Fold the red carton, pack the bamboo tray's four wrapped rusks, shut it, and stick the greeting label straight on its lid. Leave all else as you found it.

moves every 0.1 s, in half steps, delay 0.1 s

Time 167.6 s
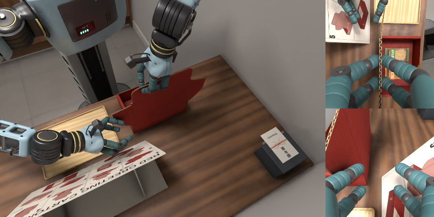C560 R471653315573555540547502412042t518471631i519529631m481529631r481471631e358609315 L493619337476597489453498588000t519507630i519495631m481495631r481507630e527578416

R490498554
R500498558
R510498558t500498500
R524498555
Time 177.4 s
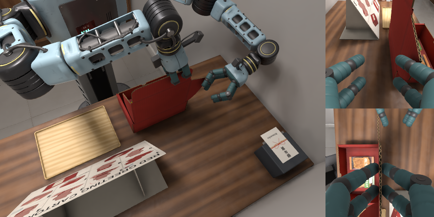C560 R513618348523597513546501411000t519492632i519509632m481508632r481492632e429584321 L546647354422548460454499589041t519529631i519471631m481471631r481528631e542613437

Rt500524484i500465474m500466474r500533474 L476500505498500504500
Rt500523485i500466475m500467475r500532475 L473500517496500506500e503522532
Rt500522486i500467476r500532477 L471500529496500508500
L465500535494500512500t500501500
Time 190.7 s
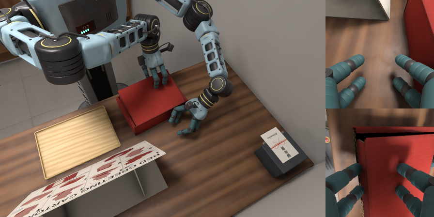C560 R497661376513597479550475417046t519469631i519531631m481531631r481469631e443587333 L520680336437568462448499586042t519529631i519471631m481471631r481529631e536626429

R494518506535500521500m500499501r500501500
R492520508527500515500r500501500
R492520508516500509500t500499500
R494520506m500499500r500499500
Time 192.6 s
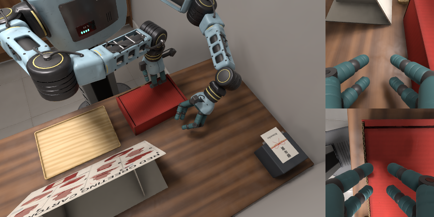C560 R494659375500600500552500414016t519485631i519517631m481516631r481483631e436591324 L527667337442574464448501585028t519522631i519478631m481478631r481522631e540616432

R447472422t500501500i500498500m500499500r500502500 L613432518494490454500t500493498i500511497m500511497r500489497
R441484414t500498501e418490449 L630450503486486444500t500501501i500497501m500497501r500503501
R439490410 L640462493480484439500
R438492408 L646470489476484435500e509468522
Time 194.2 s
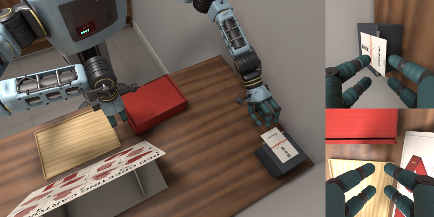C560 R464651329500600500552500414011t519486631i519514631m481514631r481486631e390592307 L597663333541554426474584547023t519520631i519480631m481480631r481520631e543615441

hold
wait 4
R500498502 L496498502
hold
hold
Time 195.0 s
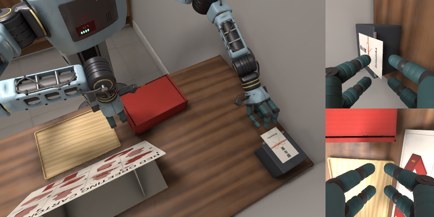C560 R464651329500600500552500414011t519486631i519514631m481514631r481486631e391592307 L597664333541553426474585547023t519520631i519480631m481480631r481520631e543615441

hold
R500500502 L502506492
L507514482500502500500
L511518474
L513518471
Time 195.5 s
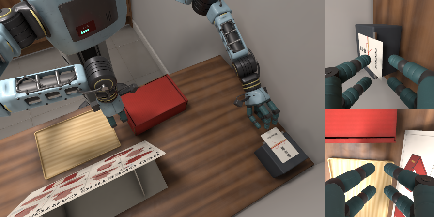C560 R464651329500600500552500414011t519486631i519514631m481514631r481486631e391592307 L598665331540553426474585547023t519520631i519480631m481480631r481520631e542616437

L513516471
L511512478
L505508486
hold
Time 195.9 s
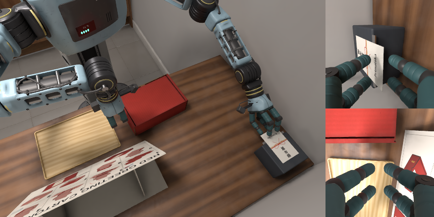C560 R464651329500600500552500414011t519486631i519514631m481514631r481486631e391592307 L600668327540553426474585547023t519520631i519480631m481480631r481520631e540618431

hold
hold
hold
Lt500495500i500504500m500504500r500496500
hold
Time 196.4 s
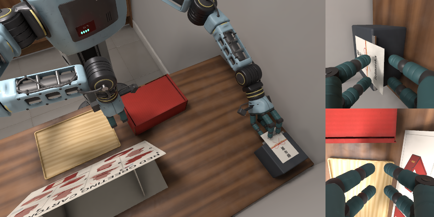C560 R464651329500600500552500414011t519486631i519514631m481514631r481486631e391592307 L601669326540553426475585547022t519519631i519481631m481481631r481519631e539618429

Lt500495500i500504500m500504500r500496500
Lt500495500i500504500m500504500r500496500
Lt500495500i500504500m500504500r500496500
Lt500495500i500504500m500504500r500496500
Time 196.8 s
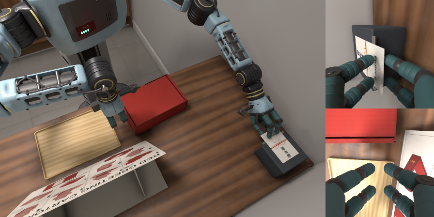C560 R464651329500600500552500414011t519486631i519514631m481514631r481486631e391592307 L601669326540553426475585547011t519513631i519485631m481485631r481515631e539618429

Lt500495500i500504500m500504500r500496500
Lt500495500i500504500m500504500r500496500
Lt500495500i500504500m500504500r500496500
Lt500497500i500504500m500504500r500496500
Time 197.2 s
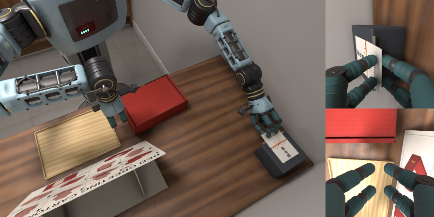C560 R464651329500600500552500414011t519486631i519514631m481514631r481486631e391592307 L601669326540553426475585547001t519507631i519489631m481489631r481510631e539618429

Lt500500499i500499500m500502500r500496500
Lt500500499m500499500r500496500
Lt500494497i500507497m500507497r500495497
Lt500489496i500515493m500514493r500489494
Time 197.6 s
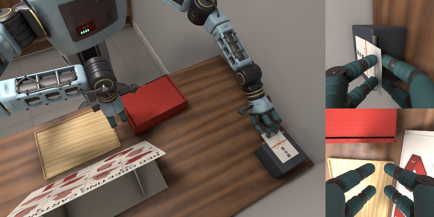C560 R464651329500600500552500414011t519486631i519514631m481514631r481486631e391592307 L601669326540553426475585547001t519506631i519489631m481490631r481507631e539618429

Lt500486494i500521490m500521490r500484491
Lm500520490r500486492
L496500502500500500500
hold
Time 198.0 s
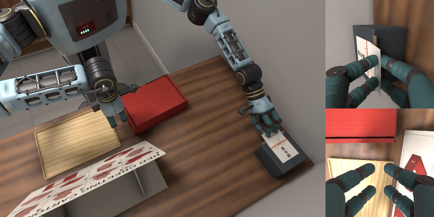C560 R464651329500600500552500414011t519486631i519514631m481514631r481486631e391592307 L601668326540553425475585547000t519504631i519491630m481492631r481505630e539618429

hold
hold
R500498494 L494488506
R500498488 L492474510
R499498480500502500500 L491456514
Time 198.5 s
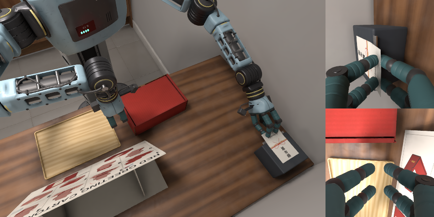C560 R464651329500600500552500414011t519486631i519514631m481514631r481486631e391592307 L601668326540553425475585547000t519503631i519492630m481492631r481505630e539618429

R499496476 L487438521
R501496470e498496500 L487422521e519456535
R503498464500502500500 L489408514e515452533
R504498458500504500500 L490396508e513450524
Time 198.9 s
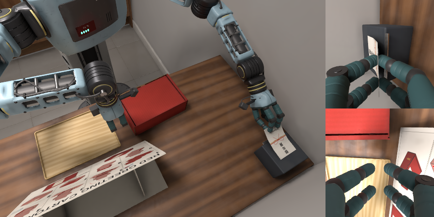C560 R465651324500600500551500414011t519486631i519514631m481514631r481486631e390592307 L600658328540553425475585547000t519503630i519492630m481493630r481504629e542611436

R502498458 L484390505e511452520
R503498464 L448402504
R501498470498502500500 L406426508
R501498476 L370458511
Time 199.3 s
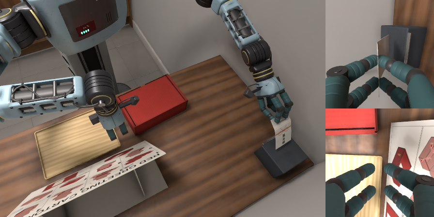C560 R465651318500600501550501413011t519486631i519514631m481514631r481486631e390592307 L597643329540553426475585547000t519503630i519492630m481493630r481504629e544605440

R499498480500502500500 L348478512
L338492512
L334496512
L332498512e500504502
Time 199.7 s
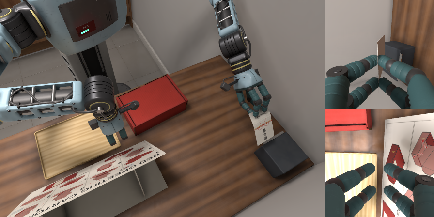C560 R466651314500600501549501413011t519486631i519514631m481514631r481486631e390592307 L575638330541553426475585547000t519503630i519492630m481493630r481504629e545603448

L332500514e499500486
L332500514500500500500
L332500512
L332500512
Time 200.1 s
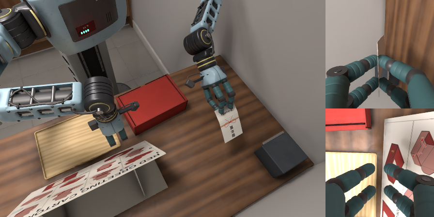C560 R466651314500600501549501413011t519486631i519514631m481514631r481486631e390593307 L545638333541553426475585547000t519503630i519492630m481493630r481504629e545603446

L332502512500500502500e485506431
L332502514e477506417
L336502512e468506405
L350512510500500500500e460510401
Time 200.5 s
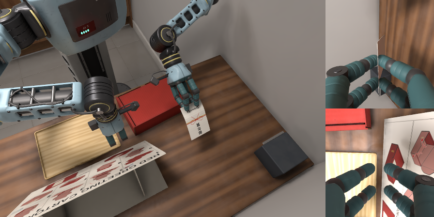C560 R466651314500600501549501413011t519486631i519514631m481514631r481486631e390592307 L518638335541553426474585546000t519503630i519492630m481493630r481504629e542604433

L372526505e459514409
L414540499t500490495i500520490r500487494
L454546494
R502498502 L484534495
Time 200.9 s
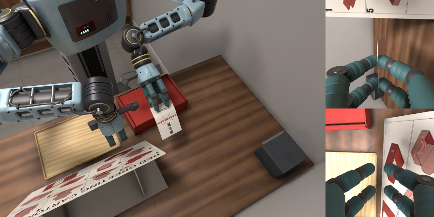C560 R465651314500600501549501413011t519486631i519514631m481514631r481486631e390593307 L499642335541553426474585546000t519503630i519492631m481493630r481505629e536607421

L496520498
hold
hold
hold
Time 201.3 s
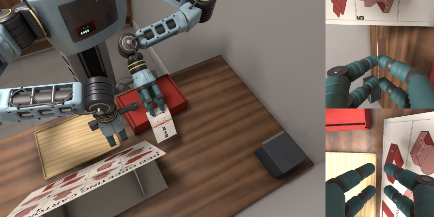C560 R466651314500600501549501413011t519486631i519514631m481514631r481486631e390593307 L498646334541553426474585546000t519503630i519492631m481493630r481505630e536608420

hold
hold
L500498504
L502498504
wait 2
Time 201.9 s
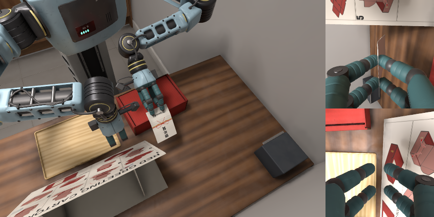C560 R466651314500600501549501413011t519486631i519514631m481514631r481486631e390593307 L498646334541553426474585546000t519503630i519492631m481493630r481505630e536608421

hold
B499500500
B490502502
B476506506
R496496508498500498500 B462509509
